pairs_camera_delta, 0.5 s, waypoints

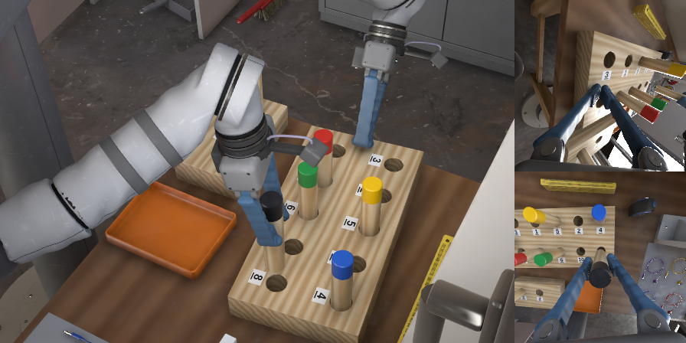R 20 72 1138, 22 69 69, -23 72 -65, 28. L 179 -54 1412, -21 97 13, -31 7 -95, 0. Camera 1073, -5 -68 -73

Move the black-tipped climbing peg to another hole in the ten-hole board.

R: position x=+1 y=+20 z=+22 rotation rx=-0.1 ry=+0.2 rz=-0.1 grip=-10 | L: position x=+0 y=+3 z=+4 rotation rx=+0.1 ry=+0.1 rz=+0.1
